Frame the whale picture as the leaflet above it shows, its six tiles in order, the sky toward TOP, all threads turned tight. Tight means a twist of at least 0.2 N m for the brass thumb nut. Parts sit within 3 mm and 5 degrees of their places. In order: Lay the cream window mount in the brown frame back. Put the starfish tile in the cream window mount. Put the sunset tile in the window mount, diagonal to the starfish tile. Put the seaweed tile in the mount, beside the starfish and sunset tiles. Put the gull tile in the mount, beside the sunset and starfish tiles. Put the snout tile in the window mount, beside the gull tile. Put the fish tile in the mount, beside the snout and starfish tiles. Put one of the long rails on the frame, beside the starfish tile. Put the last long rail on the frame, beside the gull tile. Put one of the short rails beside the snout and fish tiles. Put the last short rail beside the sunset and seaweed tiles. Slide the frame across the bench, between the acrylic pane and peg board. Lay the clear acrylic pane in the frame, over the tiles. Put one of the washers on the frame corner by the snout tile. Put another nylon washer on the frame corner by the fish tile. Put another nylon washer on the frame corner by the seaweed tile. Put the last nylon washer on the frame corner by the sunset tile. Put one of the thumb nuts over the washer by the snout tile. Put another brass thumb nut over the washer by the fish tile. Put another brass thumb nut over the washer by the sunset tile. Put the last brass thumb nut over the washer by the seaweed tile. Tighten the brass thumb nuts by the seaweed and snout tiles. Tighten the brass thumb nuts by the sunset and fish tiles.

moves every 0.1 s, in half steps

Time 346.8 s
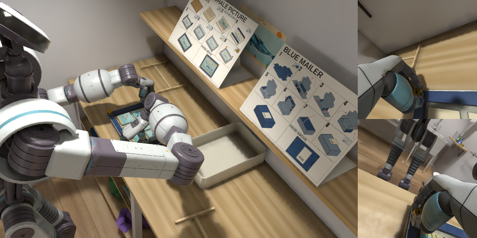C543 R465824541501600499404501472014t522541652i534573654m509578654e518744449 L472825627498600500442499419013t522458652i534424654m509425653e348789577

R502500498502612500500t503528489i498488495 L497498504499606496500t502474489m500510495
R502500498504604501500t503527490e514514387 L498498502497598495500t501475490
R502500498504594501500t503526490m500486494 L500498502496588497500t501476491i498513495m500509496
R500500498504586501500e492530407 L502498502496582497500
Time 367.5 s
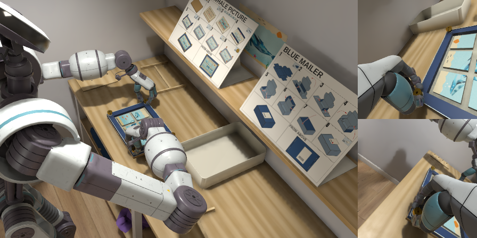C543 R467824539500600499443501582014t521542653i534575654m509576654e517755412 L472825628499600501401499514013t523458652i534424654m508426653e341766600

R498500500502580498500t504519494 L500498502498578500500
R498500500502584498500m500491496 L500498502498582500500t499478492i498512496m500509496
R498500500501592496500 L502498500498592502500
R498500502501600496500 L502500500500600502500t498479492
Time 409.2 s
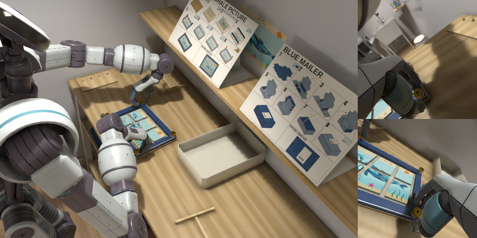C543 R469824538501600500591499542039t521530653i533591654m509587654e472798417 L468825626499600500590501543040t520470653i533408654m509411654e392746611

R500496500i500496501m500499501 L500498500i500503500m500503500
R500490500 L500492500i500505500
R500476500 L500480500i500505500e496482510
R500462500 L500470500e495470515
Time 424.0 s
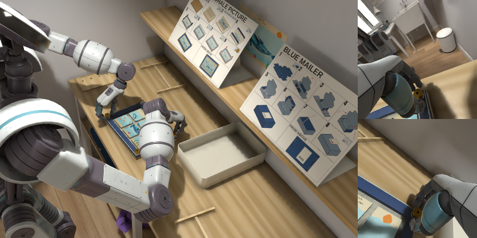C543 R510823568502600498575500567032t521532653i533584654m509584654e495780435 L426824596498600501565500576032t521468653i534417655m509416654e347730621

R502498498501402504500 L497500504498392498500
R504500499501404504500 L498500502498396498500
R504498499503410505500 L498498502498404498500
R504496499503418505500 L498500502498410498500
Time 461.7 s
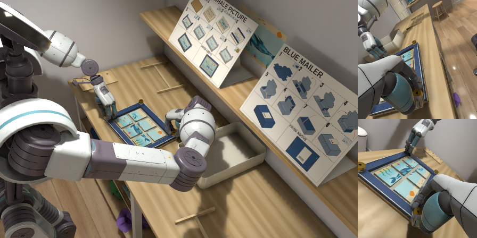C543 R511824570500600500426500567014t522542652i534575654m509577654e519745447 L426825595499600500422499563014t522459652i534425654m509424654e315708618

R500500502498540500500t501521493i498489497e512488466 L500498500500544500500t501480493i498510497m499512495
R498500500500562500500t503525491i498487496m500488495 L500500500500568500500t501479493e544524514
R498500498500568500500t504526490m500488495e515490446 L502500500500574502500t502476491i498512496m499513494
R498500498502564500500i497487495e506504454 L502498500500570502500t503474490i498513495m500515494
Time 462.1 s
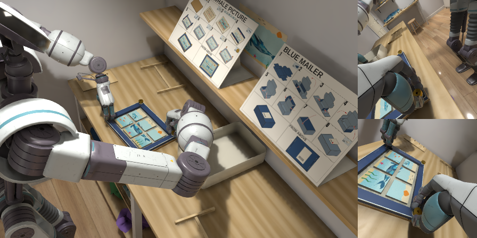C543 R511824570500600499457501590013t520542652i535574654m509576654e522742438 L426825595500600500454500589014t522459652i534425654m508424654e322713620

R498500498502562498500t504524491i497488495 L502498500500568502500t503472489i498514495
R498500498500562498500t504523492i497489496m500489496 L500500500500568502500t503473490
R498500498500562500500t504522492 L500500500502568502500t503477492i498511496m499512495
R498500498500562500500t504521492m500489495 L500498500502566502500t503475491i497512496m499513494
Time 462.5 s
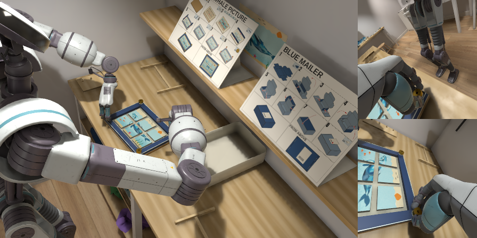C543 R511824570500600499501501600013t520542652i534575654m509576654e522745432 L426825595500600500502500600013t521459652i534426654m509425654e333719622

R498500500500568498500t504520493i497489496m499490495 L500498500502572502500t503481494i498509498m499510496
R498500500500576498500 L500500498502582502500t503485496i498507498m500509497
R498500500500584498500i497490496m499490496 L500500498502590502500e570522506
R500500500498592498500t504521493i498489496e453562538 L500500498502596502500t503483494m500509496
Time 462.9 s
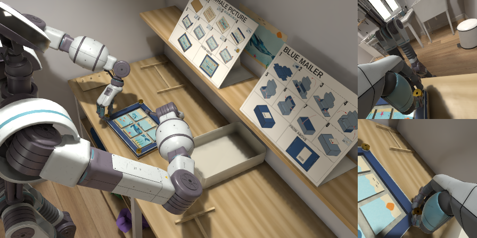C543 R511824570500600500552500585013t520542652i534575654m508576653e515758432 L426825595500600499557501582014t521460653i534426654m509425654e346725623

R500500500498596498500t504522492i498488496m500489496 L502500498502602500500
R500500500498598498500t504523491m500489495e443550571 L500500500502604500500
R500500500498598498500t504524491 L498500498502606502500
R500500500496598497500i497488496e435536594 L500500498502606500500t503478493i498510497m499510496e536498502
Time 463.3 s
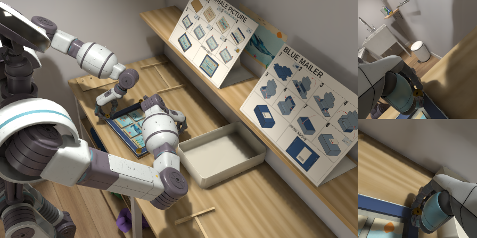C543 R510824570499600501595500531013t521542652i534575654m509575653e503769445 L426825595500600499598500519015t521461652i534426654m509425654e357727623

R500500500496590497500t504523492m500490496 L498500498502594500500t503475491i498510496m499511495
R498498500496556497500 L498498498502556500500t503474491i498511496
L498498498502520500500
R500500498 Lt503475491
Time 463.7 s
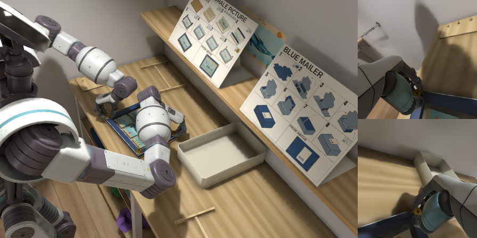C543 R510824571500600501599500489013t521542652i534575654m509576654e494773457 L427825595499600500597501475014t522460652i534426654m508426654e360726623

Rt504521493i497489496m499491496
Rt503515495i498493497m500493497 Lt502483495i498508498m500507497
Rt501504499i500498499m500498499 Lt500495499i499502499m500502499
Rt500499500i501500500m501500500 Lt500501500i500499500m500499500
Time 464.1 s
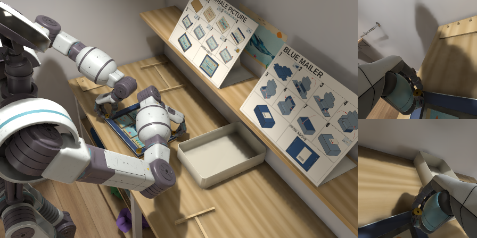C543 R510824571501600500599499489014t520541652i534575654m509576654e494773458 L427825595499600500597501475015t522460653i534425654m508426654e360726623

Ri500501500m500501500
Rm500501500 Li500499500m500499500
Rt500500499i499501500m500502500 Lt500500499i500499500
Rt500498500i500503500m500504500 Lt500502500i500497500m500497500
Rt500494500i500507500m500508500 Lt500506500i500493500m500492500
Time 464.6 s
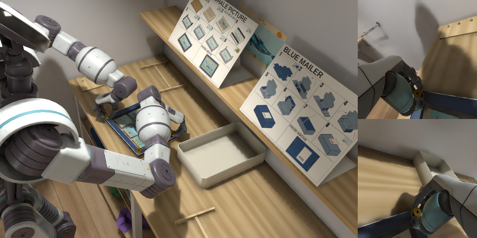C543 R510824570500600500599500489020t521538652i534577654m509578654e494773458 L426825595499600500597501475020t522463653i534423654m508424654e360726623

Rt500493500i500508500 Lt500507500m500492500
Rt501495501i499505501m500503501 L500500500t500504500
R500500500500492500500 L500500500500490500500m501498500e506492503
R502498500500458500500i500499500e535484461 L500500502500452500500e507482505
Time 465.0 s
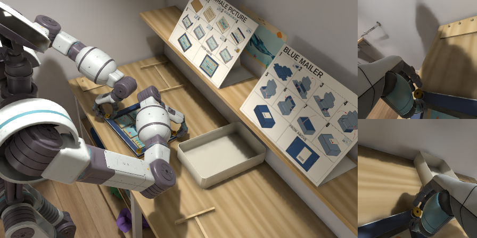C543 R510824570500600500600500491032t521532653i534585655m509584655e495773457 L426825595499600500597501478032t521469653i534417654m509416654e361726623

R502498500500422500500 L502498502500416500500
R504498499500404500500e566460414 L504496503500398500500
R501500496500402502500 L500498500500396502500
R501498496502410502500t499500500e557454427 L499498504498402500500
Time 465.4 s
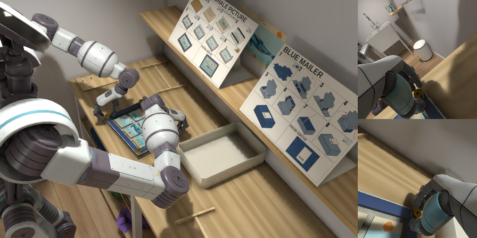C543 R511823570501600498586500551031t522532653i534583654m509584655e507765442 L427824595499600501590501543032t521469653i534417654m509416654e357724624

R500500498502418502500 L497502504498410500500
R502498500502418502500 L499500504498410498500
R502498500501414504500e545438465 L500498502498406498500
R504498499501416504500 L498498502498410498500
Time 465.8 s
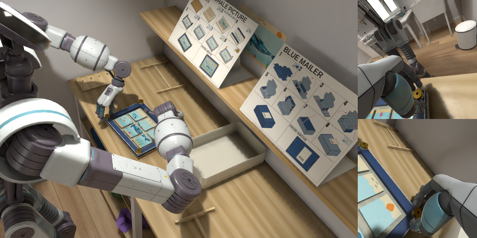C543 R511824570502600498540501591032t521532653i534585655m509584655e516755433 L426825595499600501544500590032t521469653i534417654m509416654e344722623

R502498498501426504500 L498500502498420498500
R502500498501434504500 L498500502498428498500
R504498501502436502500 L500500502498430498500
R506498501502438502500e518452527 L500500500500432498500
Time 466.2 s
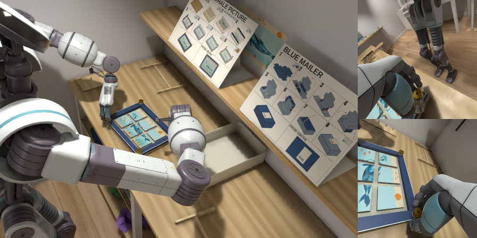C543 R511824570502600499490501599031t521532653i534584654m509584655e522743433 L426825596498600500490500599032t521468653i534417654m509416654e331718622

R504498501500440502500 L498500500500434498500
R504498501500440502500 L498500500500436498500
R500502502499436504500 L496502499498430498500
R502500502500432502500 L498500500500424498500
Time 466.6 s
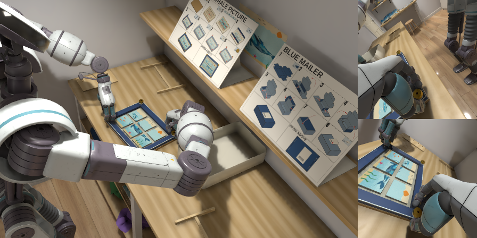C543 R511824570501600500447501585031t521532653i534584654m509584655e522741440 L426825595498600500444499583032t521468653i534417654m509416654e321712619

R501500504500440502500t500503500i500498500m500497500 L498500500500434498500t500498500i500502500m500502500
R500500502498466502500t500505500i500494500m500494500 L500498498499464496500t500495500i500505500m500506500
R500502500498488500500t500505500i500496500 Lt500492500i500508500m500509500
Rt500505500i500495500m500494500 L502500500500498498500t500491500i500504500m500505500
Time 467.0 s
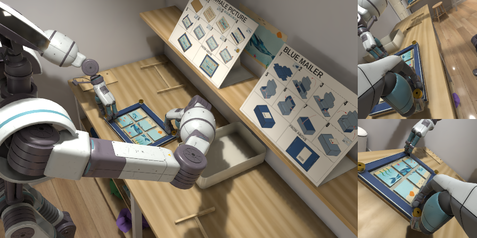C543 R511824570500600500426500567023t521536653i534579654m509579655e519743448 L426825595499600499422500562023t522464653i534421654m509421654e315708618

R500500500t500504500i500495500m500496500 L500500500t500498500i500504500m500505500
Rt500504500m500499499 Li499501500m500501500
Rt501509497i499497499m500495497 Lt501488496i498507498m499507497
Rt502519493i498493497m499490495 Lt503476492i498512496m499512495
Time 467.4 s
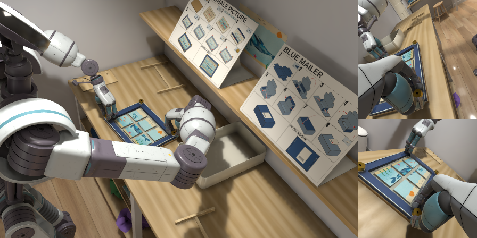C543 R511824570501600500426501567018t522539654i534576655m509577655e519742448 L426825595499600500422500562018t521461653i534423655m509424655e315708618

R500500500500512500500 L500500500500512500500t503474491i498514495m499513494
R500500500500538500500t501520494i499492497m499489496 L500500500500542500500t503475491i498514495m499513494
R498498500500562500500t501521493i499490497m500489496 L502500500500566500500t502474490i497515495m499514494e544526514
R498498498502568500500t502523492e515496446 L502500500500572500500t502472489m499515494
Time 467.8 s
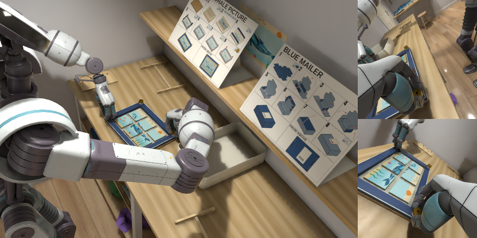C543 R511824570501600499445502583014t521541652i534575654m508575654e521742442 L426825596500600500441500581013t523458652i534425654m508425654e319711619

R498498500502564500500t504526491i497488496m500488495e508504453 L502500500500570502500
R498498500502560500500t505528490i497488496m500486495 L502500500500566502500t501472489
R498500500500558498500t505527490 L502500500502566502500t500475490i498514495m500512494
R498500500500560498500t504525491i498489496m499487495 L502500500502566502500t499477492i498513496m500511495
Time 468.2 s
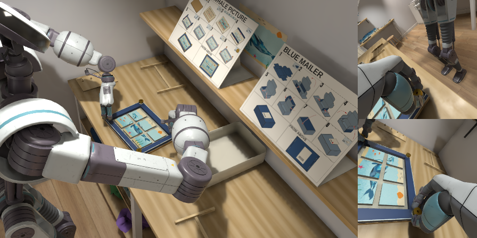C543 R511824570500600499487501599013t520542652i534575654m509575654e523743434 L426825596500600500487500599012t524458652i533425654m508426654e330717621

R498500500500562498500t504522492i498490496m499489495 L500500500502568502500t499479492i498512496m500510495
R498500500500566500500t504519494i498491497m499490496 L500500498502570502500t498481494i498511497m500509496e561522509
R498500502500574498500t504517494i498492497m500491496 L500500498502580502500t498482494i498510497
R498500502500582498500 L502500498502588502500t498482494i499509497m500508496
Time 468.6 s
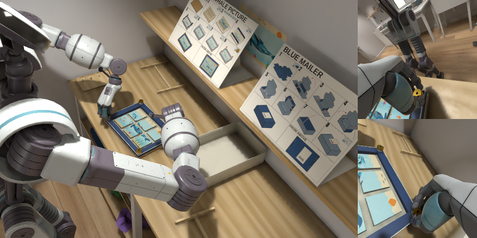C543 R511824570500600499535501594014t521541653i534575654m508575654e518752432 L426825595500600500539500592013t523459652i533425654m508426654e342722623

R498500502500590498500 L502500498502596500500t498483495m500507497e570518504
R498500502498596498500t503519494 L502500498502602500500i499508497
R500500502498598498500t503521493i498491497m500490496e443552571 L500500498502606502500t498483494m500508497
R500500502498598498500t503522493i498490497 L500500498502608502500
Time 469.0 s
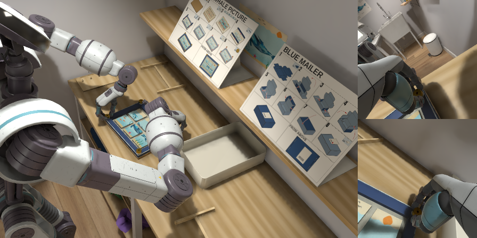C543 R511824570499600500581501558014t521541652i534575654m508575654e507765441 L427825595500600499586500551013t522459653i534426654m508426654e355726623

R500500502497598495500e435536592 L500500498502606500500
R500498502496596497500 L498500498502602500500
R498500502496564497500 L498500498502568500500t498481494i498510497m500508496
R498500500t504521493i498492497m499491496 Lt497480493
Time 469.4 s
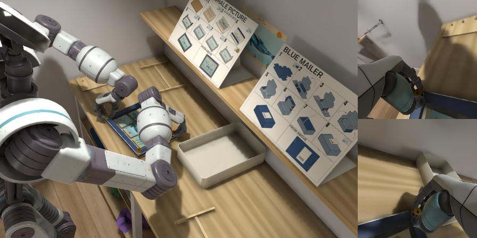C543 R511824571499600501600501494014t520541653i534575654m509575654e495772457 L427825595499600499598500480013t523460652i534425654m508427654e360726623

Rt505518494i498492497 Li498511496
Rt504515495i498494498m500492497 L500500500502500500500
R500500498498502500500t504513496i499495498m500494497 Lt497484495i498509497m500505498
Rt501505499i500498499m500498499 Lt499494498i499503499m500502499
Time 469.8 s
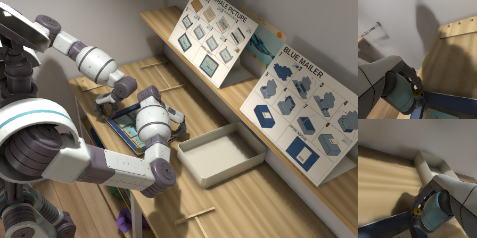C543 R511824571500600500599500489014t520541653i534575654m509575654e494772458 L427825595499600500597501476013t523459652i534425654m508427654e361726623

Rt499500500i501500500m499500500 Lt500501500i500499500m500499500
Ri500501500m500501500
Rt500499500 Lt499501500i500499500m500499500
Ri499501500m500501500 Li500499500m500499500
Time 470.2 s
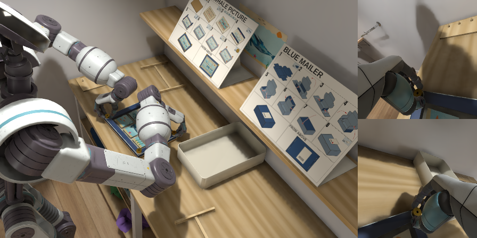C543 R511824571500600499599500489018t520539653i534577654m508577655e494772458 L427825595499600500597501475017t524462653i534423654m508426654e361726623

Rt500498500i499502500m500503500 Lt499502500i500497500m500497500
Rt500493500i499507500m500507500 Lt499506500i500493500m500491500
Rt501492500i499508500 Lt498508500i500494500m501489500
R500500500t501491500 Lt498505500
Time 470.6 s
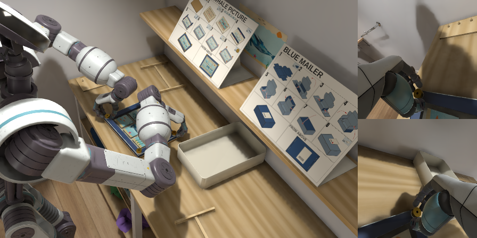C543 R511824570500600499599500489030t521533653i533584654m508583655e494772458 L427825595499600500597501475031t522468653i534417654m508416654e361726623

Ri500501500m501502500 Lt499501500m501498500
Rt501496500
R500500500500494500500 L500500500500496500500e504494503
R500500502500464500500e530486469 L500500500500458500500e500498502
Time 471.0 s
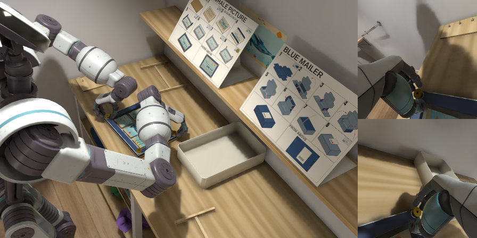C543 R510824571500600499600500493035t522529653i533584654m509584655e495772458 L427825595499600500598501479031t522468653i534416654m509416654e361725623

R501502504500428500500t500502501 L500502500500414500500
R504500501500410500500t500502501e563464420 L502500500500392500500t500500501m500500501
R500502498502406502500t499503501 L502500500500386500500
R499504496502404502500t499502500e561454419 L501502504498384500500
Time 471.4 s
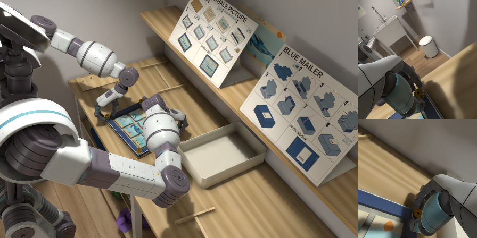C543 R511824571501600499584500554032t523532654i533584654m509584655e506766444 L427825595499600501584500554031t521468653i534416654m509416655e356726623

R499504496502408502500t498502500m500498500 L499502504498390500500t500498500i500501500m500501500
R503504494502440502500t498504500i500497501m500495500 L497502506498426500500t500495500i500505500m500505500e453484500
R502504498502476502500t498504500i500493501m500492500 Lt501494500i500508500m500506500
R502504500t499505500i500490500m500495500 L502502502498494500500i500505500m500506500
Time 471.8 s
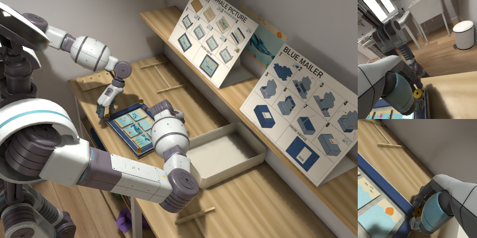C543 R510824571501600499559500580024t522536654i533580655m509579655e513758435 L427825595499600501554500584022t521464654i534422655m509421655e347724623

Rt499505500i500494500m500500499 Lt501495500i499505500m500506500
Rt500505499i500499499m500501499 Lt500495500i499500500m500505500
Rt500506500 Lt500499500i499501500m500501500
Rt501511497i499491498m499493499 Lt501488496i499506498m499505497
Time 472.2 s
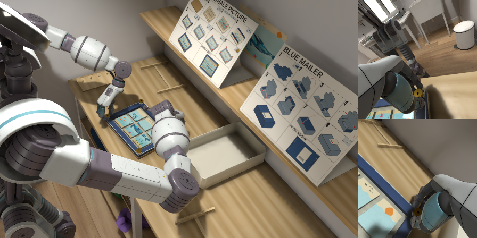C543 R510824571500600499560500580021t522539654i534579655m509580654e513758435 L427825595499600500553500585019t521462654i533422655m509424655e347724623

Rt502519494i498486497m499489497 Lt502477492i499512496m499510495
Lt503470489i498515495m499513494
R500504500500504500500t501519494i499490497m500489496 L500502500500504500500t504469488i498516495m499513494
R500504500500534500500t501520493 L498502498500534500500m499513494
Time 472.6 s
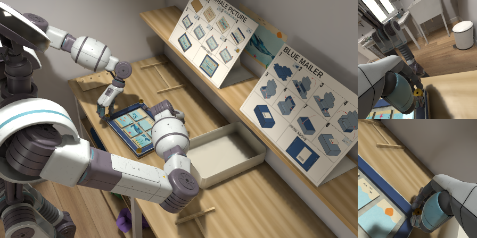C543 R511824571500600500562500578015t522540653i534574655m509577654e513759435 L427825596499600501557500582014t521459653i534424654m508426654e347724623

R502504500500570500500t502521493i499490497e462542544 L498502498498572500500t504469488i497517494m499514494
R502504502500590498500t503522493m499489496 L500502498500592500500
R502504502498596498500i498491497m498487495e441544581 L499502496500596500500t501471489i497514495m500511495
R502502502498598498500t506523492 L498502498500596502500t498473490m501508496
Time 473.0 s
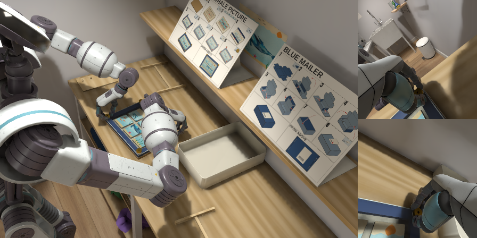C543 R510824571499600500594501534013t518541653i534572654m509577654e504768446 L427825595500600500592500540010t528458653i534424655m507431652e356726623

R502502502496594497500t508523492i497491497m499487495 L498502500502592502500t493479492i498513495m501503498e534496502
R502502500497562495500t508518495i498494498m500490496 L498500500502562502500t490480493i498513495m501501499
R502502500497526495500 Lt488482493
R500502498498506498500t509519494 L498500502500506500500i497513496
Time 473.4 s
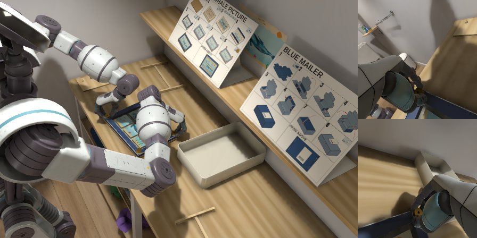C543 R510824571500600500599500490013t517541653i534571654m509577655e494772458 L427825595499600500600501497010t530458653i534423655m508431652e361726623

Rt510516495i498495498m500490496 Lt487480492i497514495
Rt508513497i499496499m500492497 Lt495484495i498512496
Rt503505499i499498499m500497499 Lt496494499i500505499m500501500
Rt499500500i500499500m499500500 Lt501500500i501500500m500499500
Rt499500500i500501500m500501500 Li500499500
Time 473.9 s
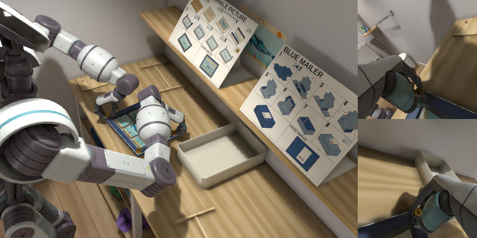C543 R510824571500600500599500490015t517540653i534572654m509578655e494772459 L427825595500600500600500497012t531459653i535422655m508431653e360726623

Rt500499500 Lt500500499m500498500
Ri500501500m500501500 Lt499500500i500499500m500498500
Rt501497500i500502500m500502500 Lt499502500i500497500m500496500
Rt502493500i500509500m500507500 Lt496507500i500493500m500489501
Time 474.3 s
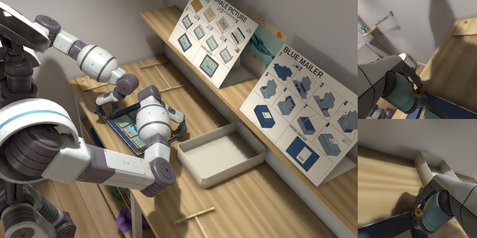C543 R511824571500600500599500489019t516539653i535575655m509580655e494772459 L427825595499600500600501496017t531461653i535419655m508428652e360726623

Rt504491500i500512499 Lt492509500i499495500m501485502
Rt505490500i499510499m500504499 Lt489509500i499498500m501486502
Rt505492500i499503500m500500499 Lt490507500m501495501
Rt504495501 Lt492504500
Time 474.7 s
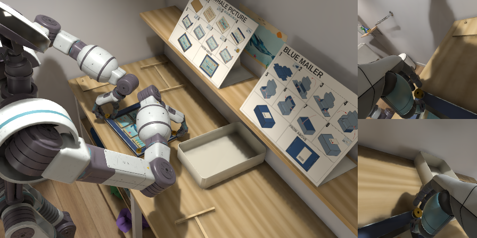C543 R511824571500600499599500489035t522530652i534585654m509585654e494772459 L427825595499600500600501496035t520470653i534416655m509414654e360726623

Rt503497501m500499500 Lt495503500m500502500
Rt502499501 Lt497501500
Lt499500500
Rt501501501 Lt500499500
Lt501498501
Rt501502501 L500502500t502497501
R502504500500496500500t500502500 L500502500500496500500t503497501
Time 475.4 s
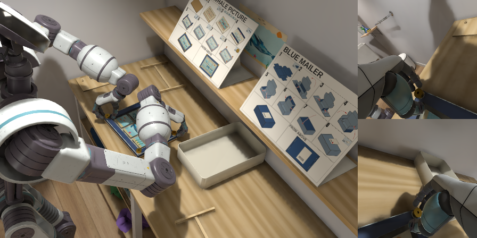C543 R510824571500600500599500489034t523530654i534584654m509584654e494772458 L427825595500600500600500496035t517471654i534416655m509416654e360726623

R502504500500458500500e533486461 L500502502500458500500t504497500
R500502498500414500500 L501502504500414502500t504497500
R501504496500390500500t498501500e576458400 L501502506500390502500t504497499
R499504494500390500500t498502500m500499500 L501504504500390502500t503496500i500502500
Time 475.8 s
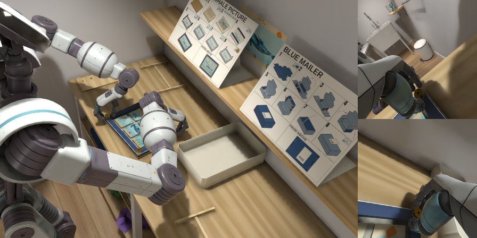C543 R510824571500600499596500529032t524532653i534584654m509584654e505767446 L427825595499600500593500535032t520468654i534416655m509416654e356726623

R501504494502428500500t497505500i500496500m500496500 L501502504498426500500t501494500i500505500m500504501
R500504498502470502500t497507500i500493500m500492500 L499502504498470500500t500493500i500506500m500508500
Rt498505500i500490500m500490500 Lt500495500i500506500m500510500
Rt499505500i500496500m500495500 Lt501498500i500506500m500505500
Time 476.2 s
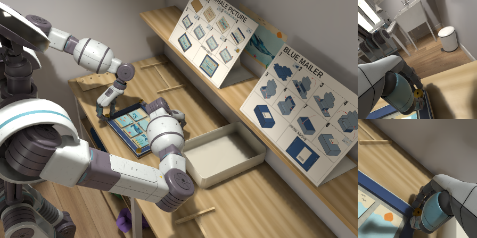C543 R510824571501600499574500567022t522537654i534579654m509579655e510763438 L427825595499600501570500571021t520463653i534421655m509421655e351726623

R502504498502500500500t500505500i500496500m500502500 Lt501496499i500502499m500501499
R500504498t501512497i499497499m500495498 Lt503483495i499508497m500506497
Rt502523492i498491497m499489495 Lt504471490i498513495m499512494
R502504500500506500500t503530488i498486495m499483493 L500502500498504500500t504467487i497516494m499514493
